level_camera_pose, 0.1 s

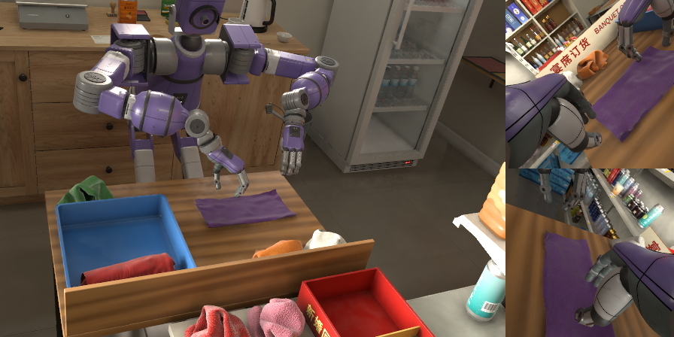R 64 852 1277, 4 100 -3, 98 -5 -18, 45, tips 15 17 124, 21 77 125, 4 77 125, -13 77 121. L 233 834 1393, 1 98 -17, -5 17 98, 22, tips 15 -28 124, 21 -66 125, 4 -65 126, -13 -65 121. Base. Camera 927, 8 52 85, 99 -16 0
R516713569504600497598495482045t500500500i500500500m500500500r500500500 L558709598501598483495517598022t500500500i500500500m500500500r500500500 B500500500

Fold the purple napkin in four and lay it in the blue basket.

R521715569501600499600499499045
